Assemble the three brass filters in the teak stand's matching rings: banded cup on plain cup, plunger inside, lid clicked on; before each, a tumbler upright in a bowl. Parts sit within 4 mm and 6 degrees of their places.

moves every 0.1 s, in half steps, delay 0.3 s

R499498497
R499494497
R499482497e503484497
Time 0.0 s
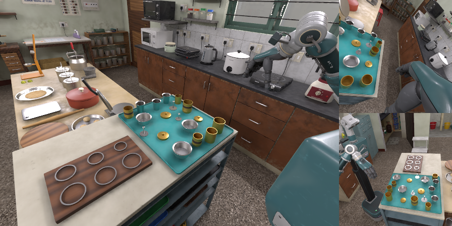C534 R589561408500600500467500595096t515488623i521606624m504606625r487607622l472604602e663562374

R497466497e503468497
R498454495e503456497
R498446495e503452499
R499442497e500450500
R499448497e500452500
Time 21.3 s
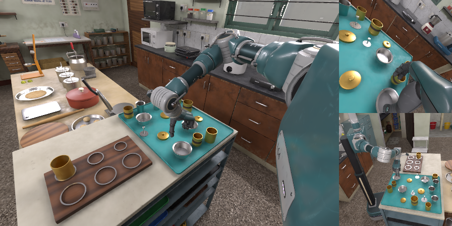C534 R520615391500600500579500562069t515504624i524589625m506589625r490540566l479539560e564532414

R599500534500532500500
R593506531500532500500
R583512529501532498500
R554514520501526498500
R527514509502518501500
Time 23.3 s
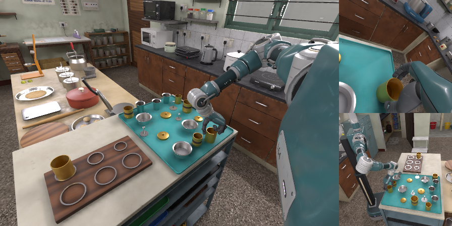C534 R557628404500600500599500516061t515509625i524585625m506585626r490540566l478539559e595534412

R500498496
hold
hold
R499498497
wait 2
Rt500505500i500495500m500495500
R502500496
Rt500505500i500495500m500494500
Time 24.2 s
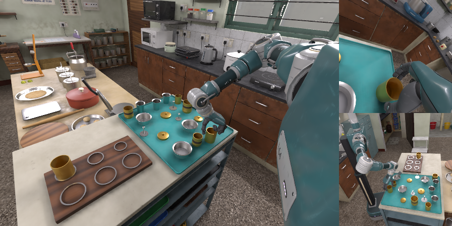C534 R556628404500600500599500516061t515509624i524585625m506585626r490540566l478539559e595534412

Rt500504500i500495500m500494500
Rt500504500i500495500m500494500
Rt500499500i500495500m500499499
Rt500502500i500499500m500498499
Rt501510499i499497500m500495499r500500498l501500499
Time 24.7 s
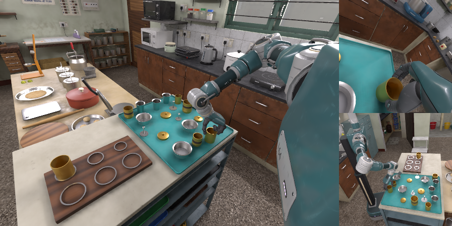C534 R556628404500600500599500516049t515514625i524578625m506577626r490540566l478539559e595534412

Rt501517497i499494499m500492498r500500497l501500497
Rt501519497i499492499m500491498
Rt501519497i499490498m500490497r500500497l501500497
Rt501518497r500500497
R501486498l500500498
R501462498500498500500i499491499m500490498r500500497l500500498
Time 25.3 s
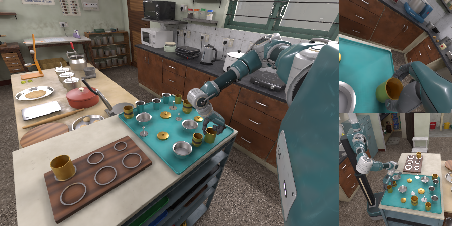C534 R556628404500600500599500516046t515515624i524577626m506577625r490540563l479539557e595534412

R497432497500490500500
R491408494500478500500r500501497l500501498
R472406489500470500500
R447422483500464500500
R421452477501464498500r499501498l500501499e431488522
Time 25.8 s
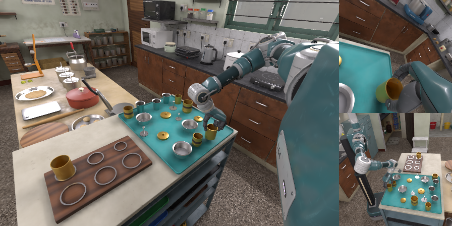C534 R556618404500600500598500521046t515515624i524576626m506576625r490540559l479539554e601532411

R402482469501466498500
R394500468502470501500
R393508465500470500500r500502499l500501499
R398508465500472500500
R398508463499472502500e390494490
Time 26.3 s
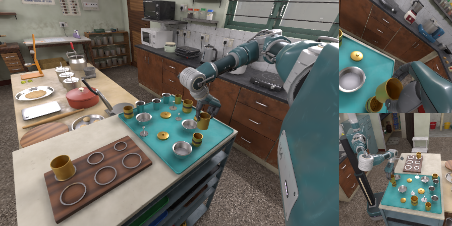C534 R537604399500600500586500551046t515515624i524576626m506576625r490541556l478541552e580530414

R398510465499472502500e391484482
R395510466499470502500e396486475
R396510464499470502500e404496470
R398510465502472501500e407502462
R397510467502472501500
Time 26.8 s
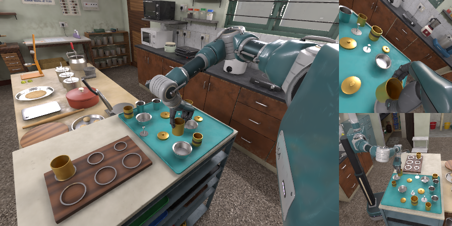C534 R508607390500600500570500572046t515515624i524576626m506576625r490543556l478542551e549528411

R395510466499472502500
R396510464499472502500
R398510465499472502500
R397510467499472502500
R397510467499470502500
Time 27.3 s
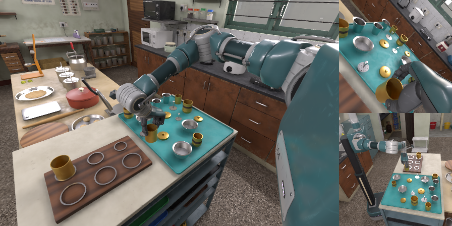C534 R479610382501600500548500587046t515515624i524576626m506576625r490543556l478542551e526529399

R396510464501472503500
R396510464501474503500
R397512467499474502500
R399518468499474502500
R418522473501476503500
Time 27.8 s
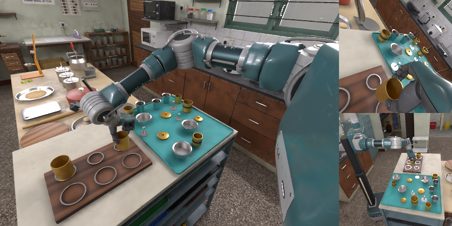C534 R450613373501600500524500597046t515515624i524576626m506576625r490543556l478542551e509533383

R448522483501478503500
R477516493501486503500
R494508498501494503500
hold
hold
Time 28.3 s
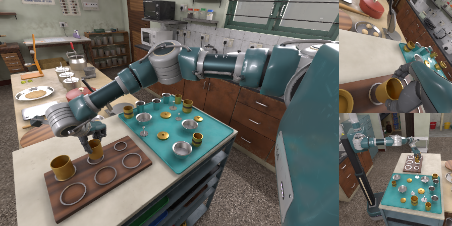C534 R429618367501600500502500600046t515515624i524576626m506576625r490543556l478542551e500538369

R501498498500500500500
hold
hold
R503506497
R505512498
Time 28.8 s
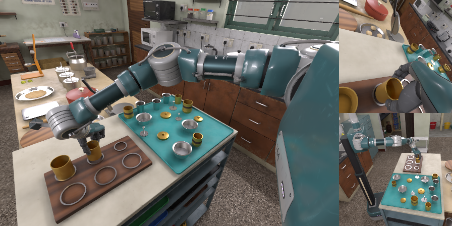C534 R428619367500600500501500600046t515515624i524576626m506576625r490543556l478542551e500538369

R503514497
R502512496
R502512496
R501510498
R501506498
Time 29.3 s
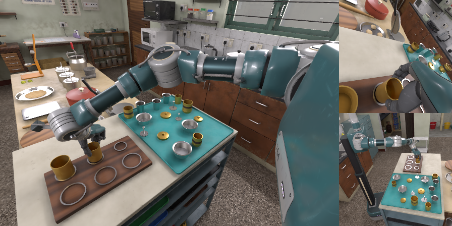C534 R429622367500600500501500600046t515515624i524576626m506576625r490543556l478542551e500540368

hold
hold
hold
hold
R503500497
hold
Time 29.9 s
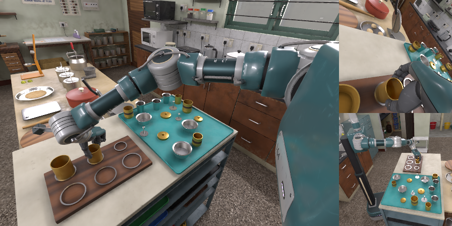C534 R429624367500600500501500600046t515515624i524576626m506576625r490543556l478542551e500541368

hold
R503502497t501514498i499493499m500493499
Rt500505500i500498500m500498500
Rt500499500i500501500m500501500
Rt500499500i500501500m500501500
Rt500498500i500502500m500502500
R501496498t500498500i500502500m500502500
R501474498t500495500i500506500m500506500r500499501l500499501
R505452504t500495500i499507500m500507500r500499502l500500503
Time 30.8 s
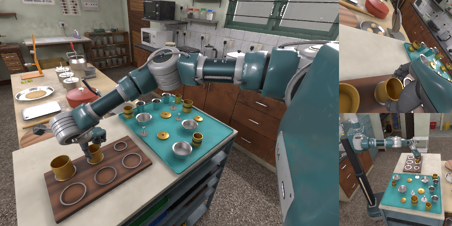C534 R429624367500600500501500600050t515513624i524578626m506578626r490543556l478542551e500541368

R525444529t500497500r500498506l500499504
R545450559r500499504l501498506
R558468580r500499507e554478580
R562488586l500500502e560486576
R564500586r500499503l500500502e559488567
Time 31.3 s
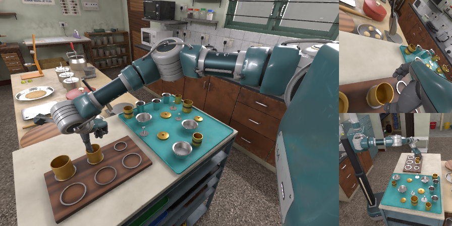C534 R434614374500600500501500600062t515508624i523585626m506585626r490541561l478541555e505533378

R564502586r500500502e561488562
R564502586e567492559
R565504585
R564502586l501499501
R564500586
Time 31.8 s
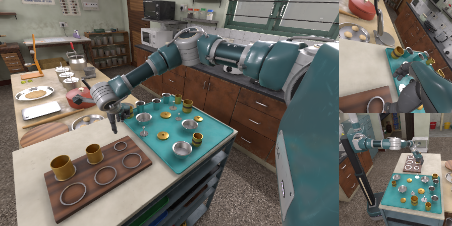C534 R451613398500600500501500600062t515508624i523586626m506585626r490540566l478540559e522530397

R564502586
R564502586
R564502586
R564502586
R564502586
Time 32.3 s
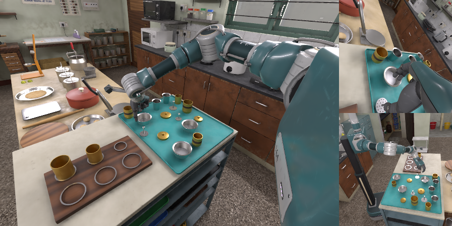C534 R469614422500600500501500600062t515508624i523586626m506585626r490540566l479539560e542528408

R562502586e558500517
R562502586e553500513
R565504585e552502510
R565504585e549504507
R564500586500502500500e543504505
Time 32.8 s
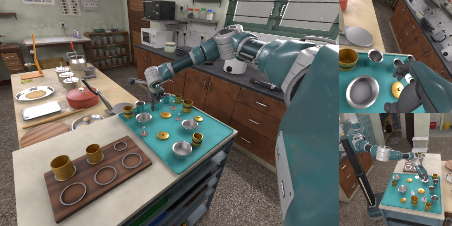C534 R486615446500600500501500600062t515508624i523586626m506585626r490540566l479539560e560528413

R564500586e535506504
R564502586e530508501
R562502586e522506500
R562502586
R562506586
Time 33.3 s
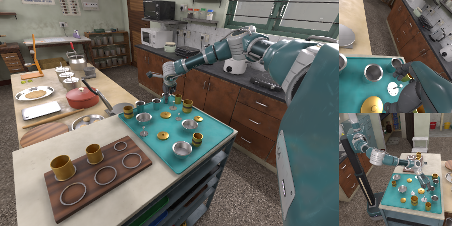C534 R504616470500600499501501600062t515508624i523586626m506585626r490540566l479539560e571529415

R560510581
R547516560
R529520535
R514512514
hold
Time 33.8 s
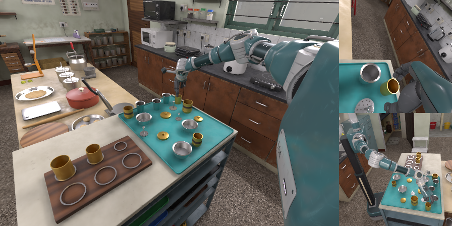C534 R520619492501600500501500600062t515508624i523586626m506585626r490540566l479539560e573533414

hold
R502498494500500500500
hold
hold
hold
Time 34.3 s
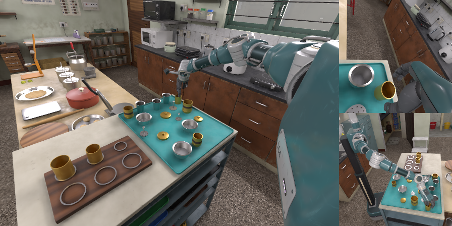C534 R522621495500600500501500600062t515508624i523586626m506585626r490540566l479539560e572534414

hold
R500496494
R501494492
hold
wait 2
R500516500t500503500i500498500m500497500
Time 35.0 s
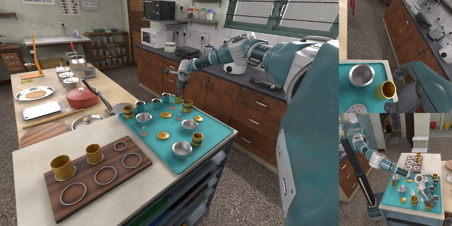C534 R521621494500600500501500600062t515508624i523586626m506585626r490540566l479539560e572534414

R499532502499500502500t500502500i501500500m500499500
R500536500t501508500i500497500m500496499r500500498l500500499
R501530498t500501500i500501500m500499500r500500499
R502516496t500506500i500497500m500496500
Rt500499500m500499500r500500501
R502496494m500500499l500500501
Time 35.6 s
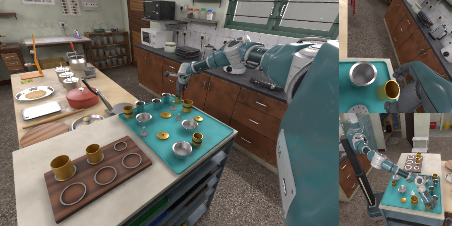C534 R521627496500600499501501600055t515513624i524584626m506582625r490540565l479539559e567539414

Rm500501500
Rt500502500i500497500m500497500
Rt500505500i500495500m500496501
Ri500495500m500495500
Rt500504500i500495500m500495500
Rt500504500i500494500m500495500
